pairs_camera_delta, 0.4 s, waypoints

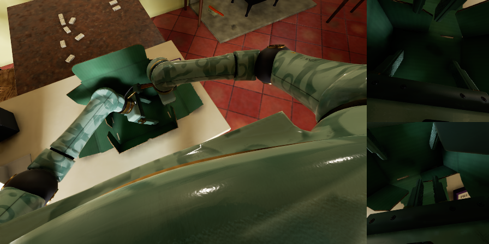R -81 -104 646, -12 15 98, -40 -91 9, 21. L -139 -46 682, 55 12 83, 35 86 -36, 99. Base. Camera 628, 0 -39 -92

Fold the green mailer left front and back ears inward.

R: position x=+1 y=+0 z=+13 rotation rx=-0.6 ry=+0.4 rz=-0.3 grip=+1 | L: position x=-17 y=-8 z=-43 rotation rx=-0.8 ry=-5.1 rz=-2.2 grip=-3 | base forward=+0 left=+0 turn_left=+0.0
